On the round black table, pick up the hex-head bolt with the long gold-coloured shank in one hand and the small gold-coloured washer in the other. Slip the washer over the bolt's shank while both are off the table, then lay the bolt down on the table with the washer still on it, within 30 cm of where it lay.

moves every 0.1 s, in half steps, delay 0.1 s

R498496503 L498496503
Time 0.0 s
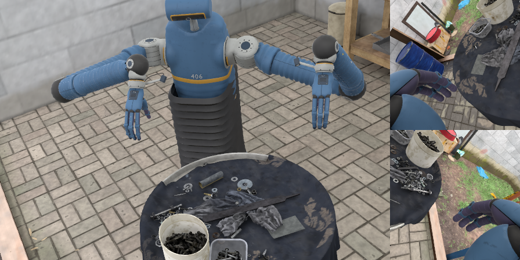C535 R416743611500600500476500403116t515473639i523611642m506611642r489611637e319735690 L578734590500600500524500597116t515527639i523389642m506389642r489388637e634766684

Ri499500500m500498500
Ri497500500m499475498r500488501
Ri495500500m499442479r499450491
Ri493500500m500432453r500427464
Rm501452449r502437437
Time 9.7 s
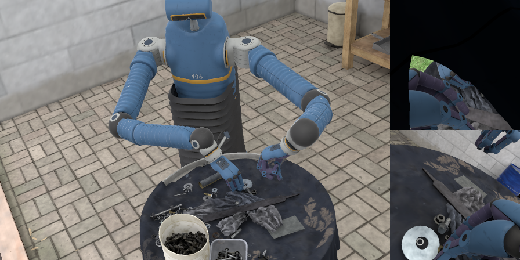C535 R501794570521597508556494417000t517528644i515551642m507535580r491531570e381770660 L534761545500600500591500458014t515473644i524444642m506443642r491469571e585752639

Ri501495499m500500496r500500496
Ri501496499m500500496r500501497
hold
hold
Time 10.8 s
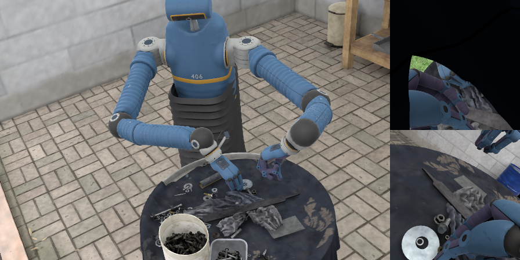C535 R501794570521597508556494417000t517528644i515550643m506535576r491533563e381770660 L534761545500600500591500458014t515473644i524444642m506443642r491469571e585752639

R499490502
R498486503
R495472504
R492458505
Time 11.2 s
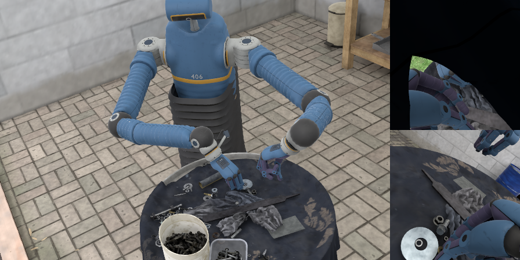C535 R500792570521597508556494417000t516528644i515550643m506535576r491533563e381769660 L534761545500600500591500458014t515473644i524444642m506443642r491469571e585752639

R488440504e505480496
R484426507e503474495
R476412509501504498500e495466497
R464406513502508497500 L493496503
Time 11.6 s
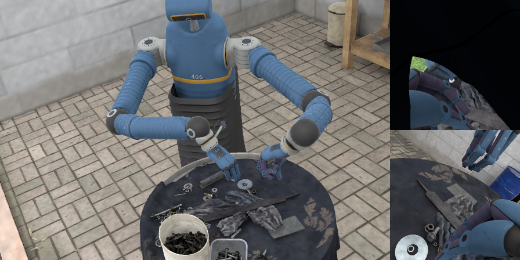C535 R498779570521597507555494417000t516528644i515550643m506535576r491533563e380764659 L534761545500600500591500458014t515473644i524444642m506443642r491469571e586752639

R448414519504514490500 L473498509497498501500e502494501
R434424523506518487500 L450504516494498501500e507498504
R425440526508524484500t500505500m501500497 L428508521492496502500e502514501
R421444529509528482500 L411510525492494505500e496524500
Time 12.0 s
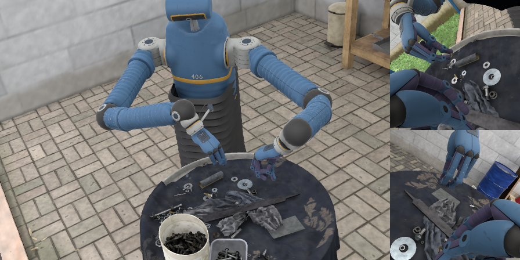C535 R487762574529595507545493411000t516528644i515550643m506535576r491533563e370758661 L527762546500600498591499459015t515473644i524444642m506443642r491469571e587752640

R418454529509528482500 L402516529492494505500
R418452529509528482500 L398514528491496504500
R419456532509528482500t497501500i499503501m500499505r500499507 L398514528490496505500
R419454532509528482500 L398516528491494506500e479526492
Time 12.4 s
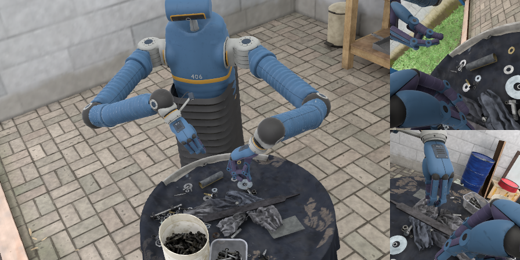C535 R470752580543590505524494403000t517532644i516547642m507536576r491533563e353758667 L506766551498600491593499463015t515473644i524444642m506443642r491469571e586757640

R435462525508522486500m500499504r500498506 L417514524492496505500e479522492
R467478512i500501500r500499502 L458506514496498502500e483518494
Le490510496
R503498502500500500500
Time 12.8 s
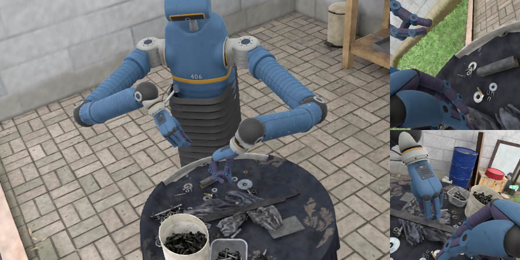C535 R460746583551586503511497401000t516532644i515551642m507535579r491531571e343758673 L492769554496599487594499466015t515473644i524444642m506443642r491469571e584761639

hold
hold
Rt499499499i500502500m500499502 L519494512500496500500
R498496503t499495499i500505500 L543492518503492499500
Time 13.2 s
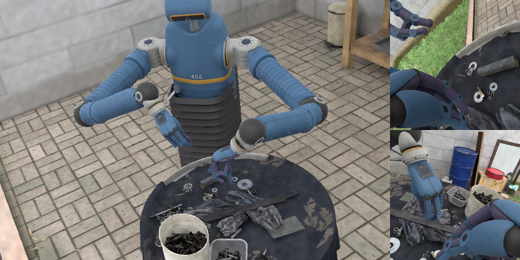C535 R460747583551586503511497401000t516532644i515551642m507535579r491531571e343758673 L493769555496599487594500466015t515473644i524444642m506443642r491469571e584761639

Rt499493499i500507500 L569490522503490499500
Rm500500502 L579488528503488499500
L589488532504486500500
L592486534504484500500e566496541
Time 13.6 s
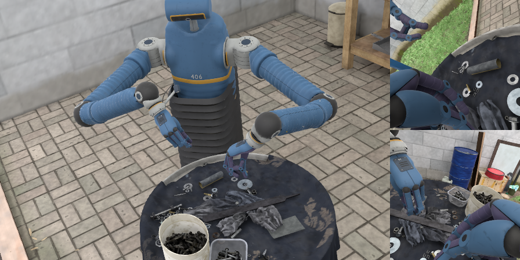C535 R460747583551586503511497401003t517528644i515557642m506535580r491531571e343758673 L508768559497599489597500474015t515473644i524444642m506443642r491469571e595762645

R498498503 L593486532506484499500e567492547
L595486533506484499500
Rm499500501 L593488532506486499500
L595486533504486500500
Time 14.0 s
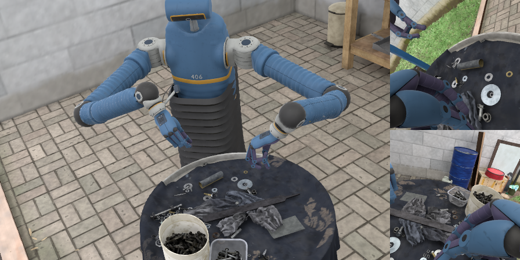C535 R460747584551586503511497401004t517528644i515558642m506535581r491531571e342759673 L529766566498600492599501485015t515473644i524444642m506443642r491469571e610760656

L595486533504484500500
L595486533506484499500e555488555
L593486532506484499500
L593486532504484500500
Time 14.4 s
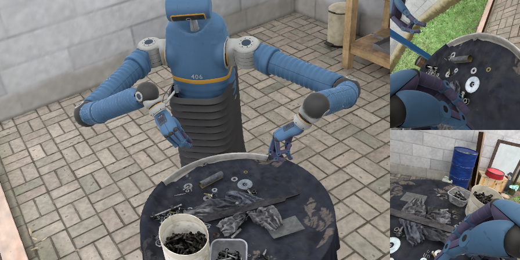C535 R460747584551586503511497401004t517528644i515558642m506535581r491531571e342759673 L549764573499600495600501497015t515473644i524444642m506443642r491469571e623759668

L593488532504486500500
R499496502 L593486532504486498500
L585488530504486498500
L573488527503488499500
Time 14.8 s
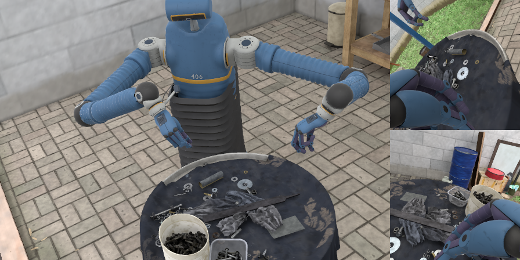C535 R460747583551586503511497401004t517528644i515558642m506535581r491531571e342759673 L570762579500600498600500508015t515473644i524444642m506443642r491469571e634756681

L556490520503490499500
L538492514503494499500
L518494509
hold
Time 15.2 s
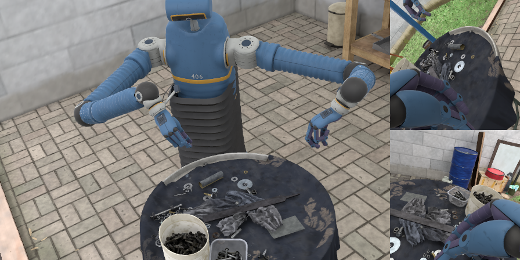C535 R460747584551586503511497401004t517528644i515558642m506535581r491531571e342759673 L581761583500600500599500514015t515473644i524444642m506443642r491469571e639754689

hold
R498496503 L499494502500498500500
R500496504501500498500
R506494506501500494500
R515494507504500490500e507504497 L498496503
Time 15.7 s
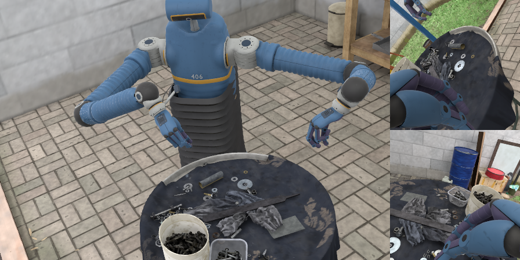C535 R460747584551586503511497401004t517528644i515558642m506535581r491531571e342759673 L581760583500600500599500515015t515473644i524444642m506443642r491469571e640753690

R524494510504498486500e507502497
R532490513505498480500e507504497
R539490517511498474500e507508497
R544486520515500469500e507510497
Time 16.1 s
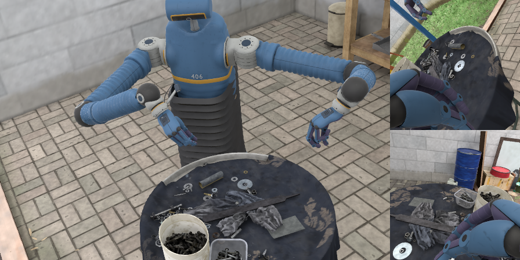C535 R466746585560580507512499401004t517528644i515558642m506535581r491531571e343759673 L581760583500600500599500515015t515473644i524444642m506443642r491469571e640753690

R549480523516500463500e507510497
R552474526519498458500e507512497 Le496496495
R554470527524498454500t498497500e509514496
R553466528529500450500e509514496
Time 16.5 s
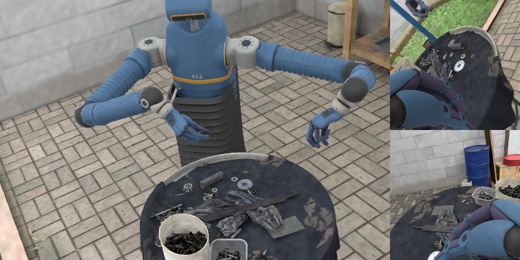C535 R478741590578560516514508401004t517528644i515558642m506535581r491531571e343760673 L581761583500600500599500515015t515473644i524444642m506443642r491469571e640753690

R551460527536502447500e508516498
R546454524540502443500e509516496
R539448520545502439500e508518498
R529446511549504436500e508520498
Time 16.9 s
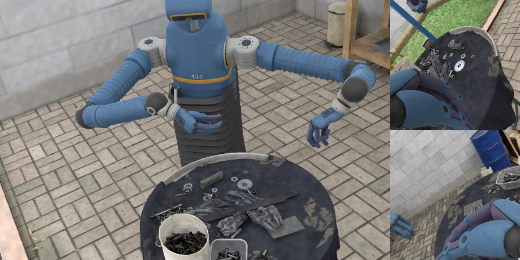C535 R490731596594521526520527406006t516525644i515558642m506535581r491531571e343762673 L581760583500600500599500515015t515473644i524444642m506443642r491469571e640753690

R520444503553504434500e511520497
R508448491559504431500e511522497
R495454478565506430500e511522497
R483464466569508430500e511524497
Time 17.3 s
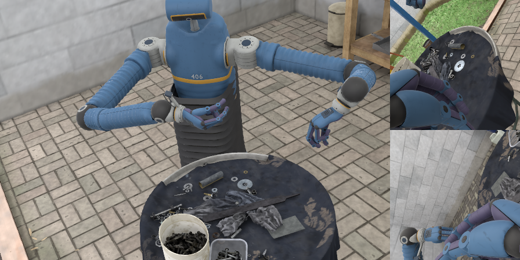C535 R495717596592465520536549420006t516525644i515558642m506535581r491531571e344764673 L581760583500600500599500515015t515473644i524444642m506443642r491469571e640753690

R476476455575508429500m500500501e514524497
R478488449580506428500
R495504447587502429500
R519520455589496433500
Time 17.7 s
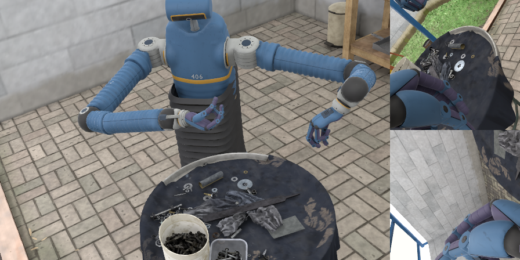C535 R490710584561423483562560449006t516525644i515558642m506535581r491531571e345767672 L581760583500600500599500515015t515473644i524444642m506443642r491469571e640753690

R542532463589492437500
R556548471589492440500e564494469
R562564480591494444500e566488470
R564576488592498447500e565486472
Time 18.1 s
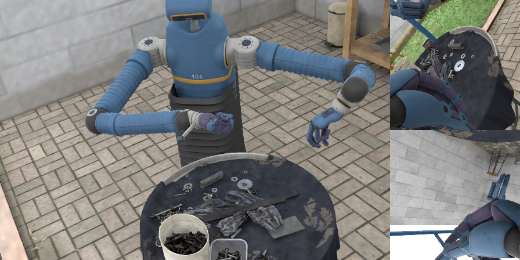C535 R495718572526430433589544489006t516525644i515558642m506535581r491531571e355767667 L581761583500600500599500515015t515473644i524444642m506443642r491469571e640753690

R565588498590500450500e566486473
R565598510588504453500e561488477
R558600517587508458500t500499499e560484479
R542592519586514460500e551480482
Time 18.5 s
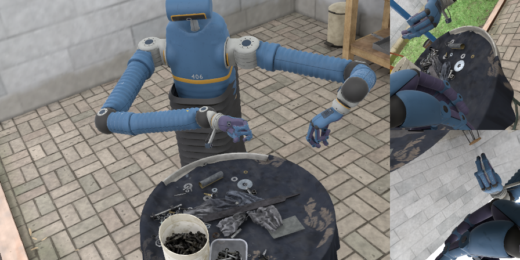C535 R508740568508481402599508507006t516525644i515558642m506535581r491531571e368764662 L581761583500600500599500515015t515473644i524444642m506443642r491469571e640753690

R520580517583520457500m500500501e542478486
R500562512579526457500e532478490
R489548510575530459500e527478491
R485536512571534462500e524478491
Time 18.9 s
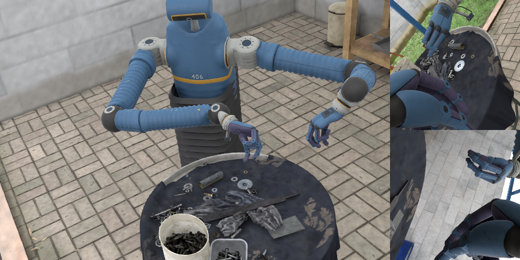C535 R513762572498540408596477487004t516527644i515558642m506535581r491531571e375760660 L581760583500600500599500515015t515473644i524444642m506443642r491469571e640752690

R485528517564534465500e520482494
R487522520558534468500e520482494
R491518525554534470500e520484494
R492516528551532475500e520486494
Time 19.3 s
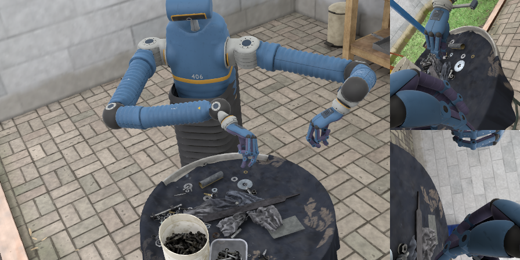C535 R510772576495579439581467451004t516527644i515558642m506535581r491531571e378755659 L581760583500600500599500515015t515473644i524444642m506443642r491469571e640752690

R495508527544528478500m501500501e519486496
R495504527539526482500t499497500e517488496
R496502526535524486500e517492496
R497502524528520489500e517496496
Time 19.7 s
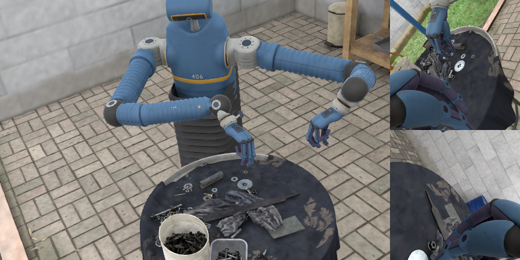C535 R510776583500595470562476425004t517527644i515558642m506535582r491531571e380752658 L581760583500600500599500515015t515473644i524444642m506443642r491469571e640752690

R499498521522516490500e517492496
R498496518519514493500e517496496
R499496513515510495500t499499499e514500497
R499496509508506498500e510502499
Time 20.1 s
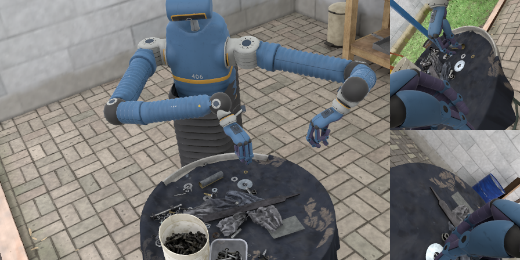C535 R510777588504599487550487414006t516525644i515558642m506535582r491531571e381750658 L581761583500600500599500515015t515473644i524444642m506443642r491469571e640753690

Re510504499
R498496503m500500501
R498498503500500500500
hold
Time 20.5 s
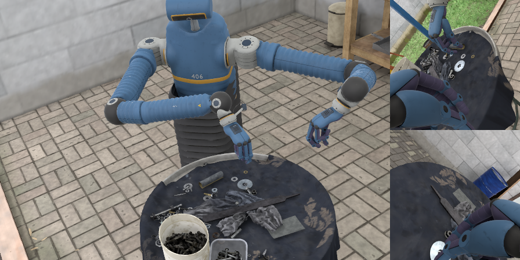C535 R510777589505599491547490412004t517527644i515558642m507535582r491531571e381750658 L581761583500600500599500515015t515473644i524444642m506443642r491469571e640752690

R499496502
R501510503
R505528508
R505546510m499500502e510528499
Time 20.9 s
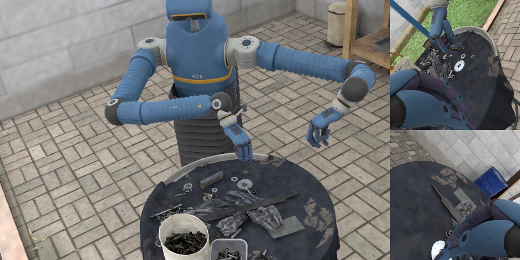C535 R510779590505599491547490412004t517527644i515558642m506535582r491531571e381751658 L581760583500600500599500515015t515473644i524444642m506443642r491469571e640752690

R506554509e506534501
R503548507e506534501
R501536506e506528501
R499522502e507518500
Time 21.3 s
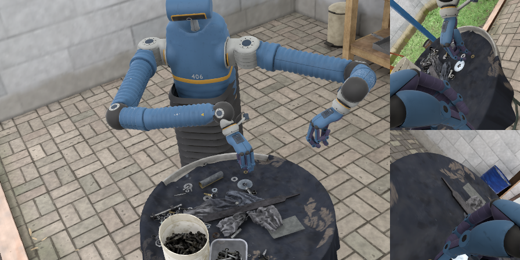C535 R511790591505599491547490412004t516527644i515558642m506535583r491531571e381757658 L581761583500600500599500515015t515473644i524444642m506443642r491469571e640753690

R499512502e507512500
R499506502
R499502502
R506502501
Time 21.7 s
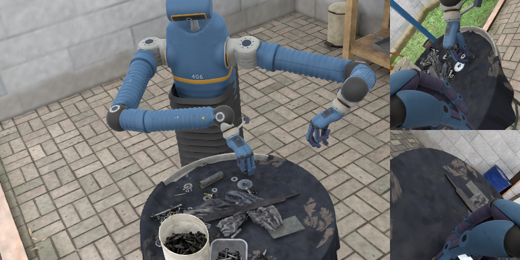C535 R511793591505599491547490412004t516527644i515558642m506535583r491531571e381759658 L581760583500600500599500515015t515473644i524444642m506443642r491469571e640753690

R518500497t498497500
R528500494t498496500
R533500492
R536500492e542490493
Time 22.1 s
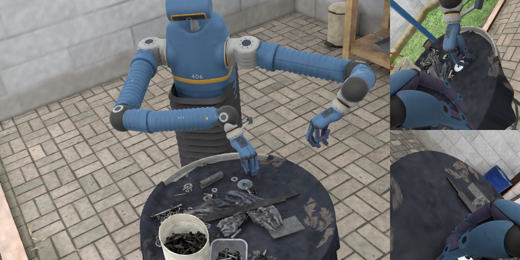C535 R515794589505600491547490412007t514524644i515558642m506534583r491531571e385759658 L581761583500600500599500515015t515473644i524444642m506443642r491469571e640753690

R539500491e543466491
R537500490e540452492
R538500493t502501500e542450493
R536500492e543466496
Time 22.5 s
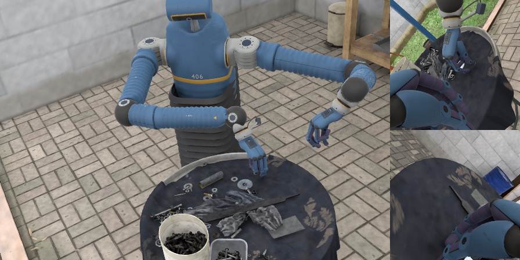C535 R523794587504600491547490412008t513523644i515558642m506534584r491531571e392752656 L581761583500600500599500515015t515473644i524444642m506443642r491469571e640753690

R536500492e547490496
R536500492t502501499e546504498
R538500493t501501499e552508497
R537500497t502501499e548508499
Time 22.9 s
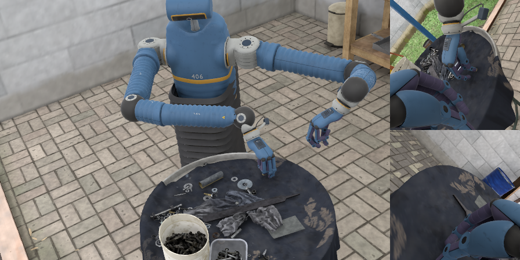C535 R531794585504600491547490413006t515525644i515558642m506534584r491531571e400747655 L581761583500600500599500515015t515473644i524444642m506443642r491469571e640753690

R535500508e543506499
R530498516
R523498524t500497500
R515496521t500495500
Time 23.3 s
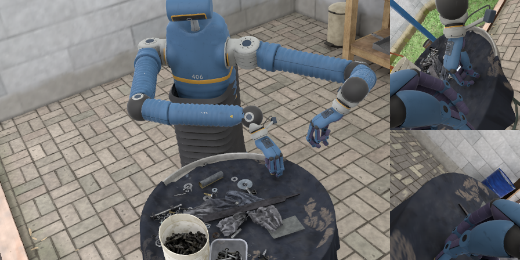C535 R538794586505600491547490412003t516528644i515558642m506535584r491531571e407746655 L581761583500600500599500515015t515473644i524444642m506443642r491469571e640753690

R505492510t499495500
R500490504t499496500
R498488503t499497500
R498478503t499499500
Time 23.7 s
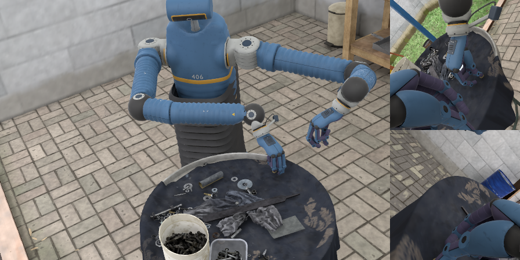C535 R540793588505599491547490412007t515524644i515558642m506534584r491531571e408746655 L581761583500600500599500515015t515473644i524444642m506443642r491469571e640753690

R497466501500498500500t499501500
R497466501503492502500
R496478500507482507500
R496488500507476511500
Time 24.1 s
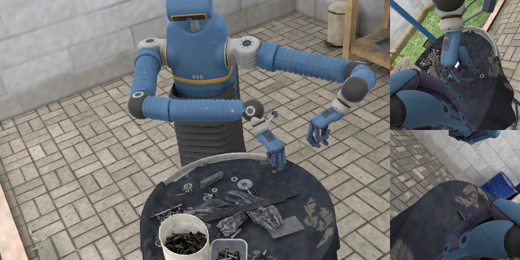C535 R539788588504600493551492414007t515525644i515558642m506534584r491531571e408744655 L581760583500600500599500515015t515473644i524444642m506443642r491469571e640753690

R494494499509472512500e522496502
R494496501510470514500
R494494501510470514500e535492501
R496498502512470515500e541482502
